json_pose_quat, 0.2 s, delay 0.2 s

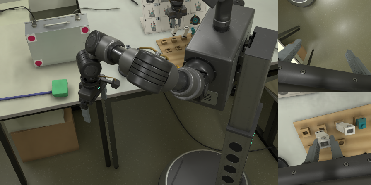R 439 -589 126, 0 0 -100, -74 -67 0, 26. L 359 455 484, 0 0 -100, 0 100 0, 110. Base. Camera -198 1213 1494, 31 -63 -71, -91 -42 -3
{"right": {"position": [0.439, -0.589, 0.126], "rotation": [0.001, 0.914, -0.406, 0.002], "gripper": 0.026}, "left": {"position": [0.359, 0.455, 0.484], "rotation": [0.000, 0.000, -1.000, 0.000], "gripper": 0.110}, "base": [0.000, 0.000, 0.000]}

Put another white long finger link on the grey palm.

{"right": {"position": [0.485, -0.524, 0.170], "rotation": [0.000, 0.971, -0.238, -0.001], "gripper": 0.001}, "left": {"position": [0.359, 0.455, 0.483]}}
